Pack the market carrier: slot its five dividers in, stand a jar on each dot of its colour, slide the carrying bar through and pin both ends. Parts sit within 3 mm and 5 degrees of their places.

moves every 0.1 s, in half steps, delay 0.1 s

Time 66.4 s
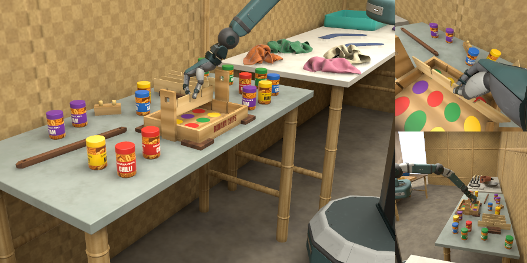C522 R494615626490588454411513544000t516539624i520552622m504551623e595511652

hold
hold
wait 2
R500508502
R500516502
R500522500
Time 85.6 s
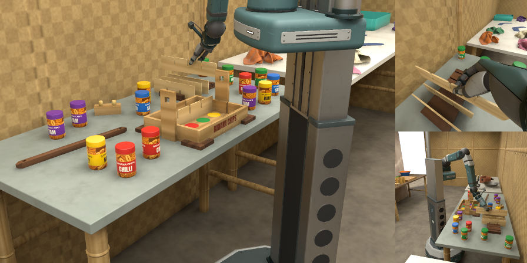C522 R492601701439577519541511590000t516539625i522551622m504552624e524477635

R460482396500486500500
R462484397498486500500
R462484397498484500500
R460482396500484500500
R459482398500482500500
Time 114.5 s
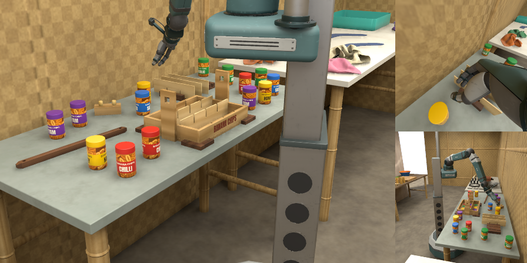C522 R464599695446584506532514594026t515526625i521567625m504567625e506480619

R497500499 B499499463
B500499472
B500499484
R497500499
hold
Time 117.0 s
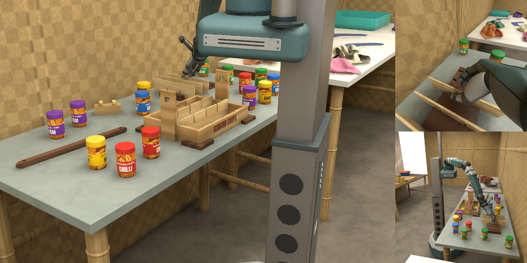C522 R487622722443579523550512586026t516526625i521567625m504567625e517512628

R502524499
R500514500
hold
hold
hold
Rt501517498i500489499m500488499
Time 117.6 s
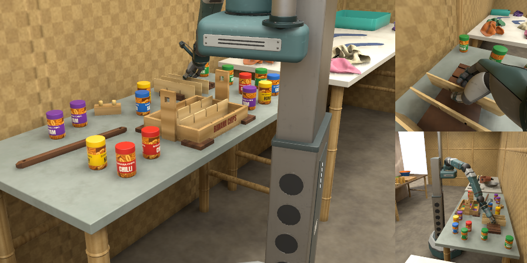C522 R487625722443579523550511586026t516526625i521567625m504567625e517516627

Rt502521497i500484496
Ri500484495m500487498
Ri499487495
Rt501512497i499484493m500494499
Rt502519493i498483492m500492497
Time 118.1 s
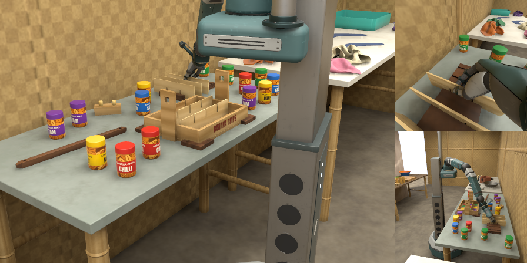C522 R487625722443579523550511586000t517539624i522553623m504554625e517516627

Rt503526489i498483490m500491496
Rt502528488i495483490m501491495
Rt502528488i494484490m501492494
Ri498483490
hold
hold
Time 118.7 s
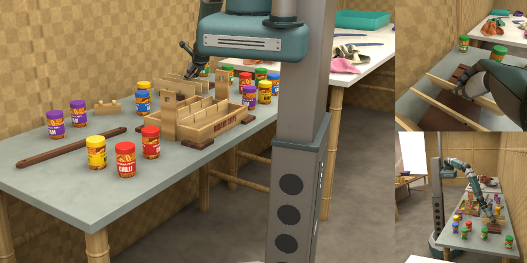C522 R487625722443579523550511586000t515539625i520551622m504552623e517516627

R502478499
R502454499
R505434497
R511426495500502500500
R528424484500504500500
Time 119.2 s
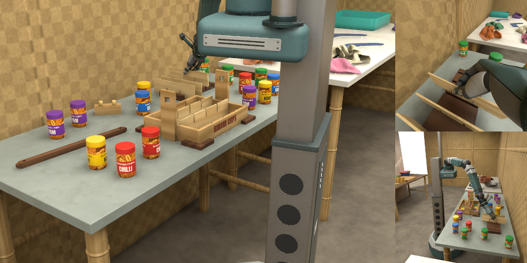C522 R488612722443579523551511585000t515538625i520551622m504552623e517502628

R546432472500506500500
R567444460500510500500
R581456452500512500500
R585462451500512500500
R580468453497512499500
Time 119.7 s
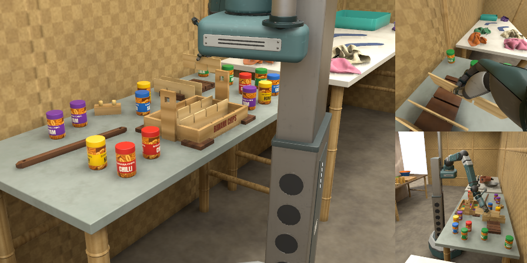C522 R506598711445579529558511581000t515538625i520551622m504552623e525481625

R563474464498510501500
R544482476500508500500
R523492488
hold
hold
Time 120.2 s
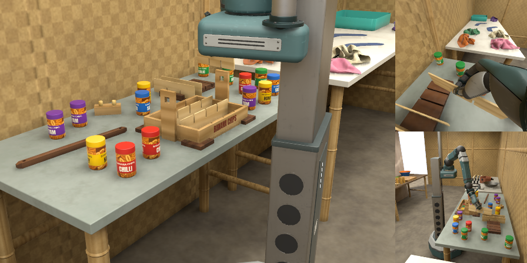C522 R516594706447579532563511577000t515538625i520551622m504552623e530474623

R500500500
B499500500
B491500500
B478500500
B462500499
B450500497
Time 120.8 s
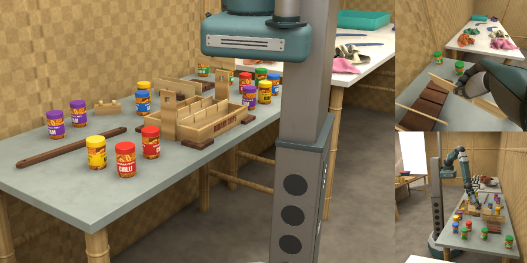C522 R520594704447579531562511577000t515538625i520551622m504552623e538474620

B443500497
B443501498
B448501499
B457500501
R498500501 B471500502
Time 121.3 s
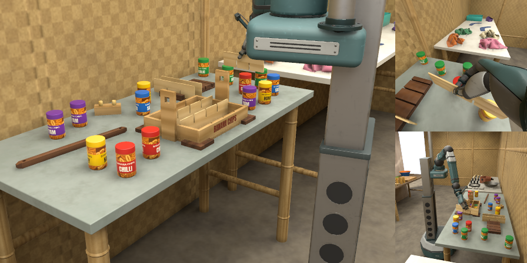C522 R548594693447579532563511577000t515538625i520551622m504552623e564474609

B487500500
B500500506
B507501522
R497500499 B511501541
R499498498 B513501554
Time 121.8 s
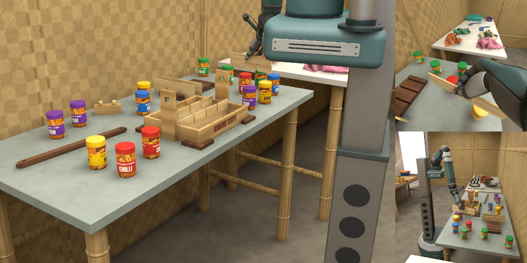C522 R545594690446579530560511579000t515538625i520551622m504552623e560474608

R497500499 B516501563
B518502570
B519502572
B518502569
B516502562
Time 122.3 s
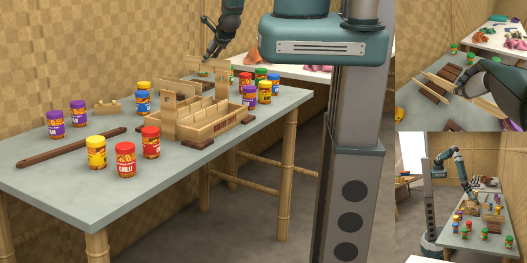C522 R496594678440579516539511592000t515538625i520551622m504552623e531474601

B513501552
B510501539
R502498500 B507501524
hold
R502500502
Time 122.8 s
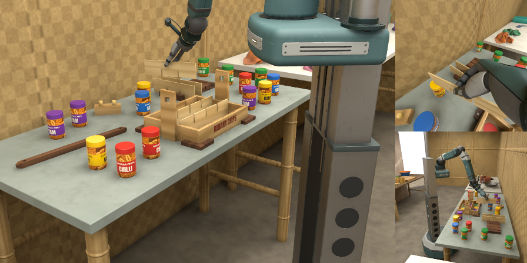C522 R469594664439579507524511596000t515538625i520551622m504552623e517474595

R502500502
hold
hold
hold
hold
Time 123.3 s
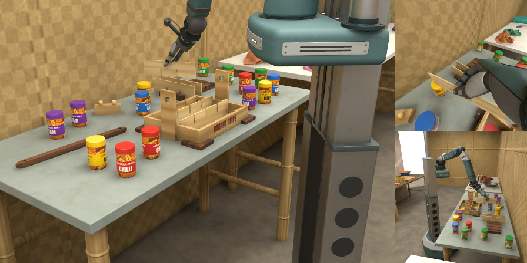C522 R470594665439579507525511596000t515538625i520551622m504552623e518474595

R518500485500502500500
R537498469498504502500
R556498452498508502500
R570498442498510502500
R576500438498512502500
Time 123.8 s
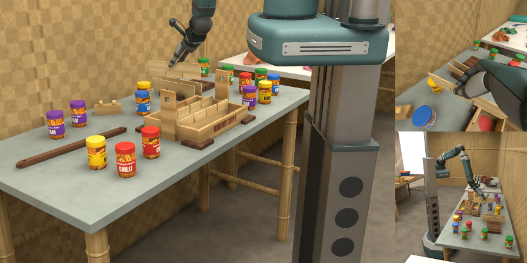C522 R479594657438578509529512595000t515538625i520551622m504552623e521469595

R578500435498512502500
R578500433498512502500
R578500434498514502500
R574510438498514504500
R564524446498512502500
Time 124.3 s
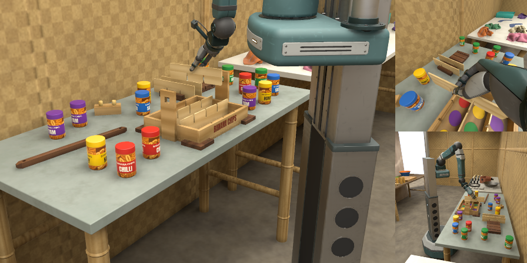C522 R500594640437577515539514591000t515538625i520551622m504552623e528464595

R545544463498508500500
R525556479498506500500
R512554492
R506544496
R502524498
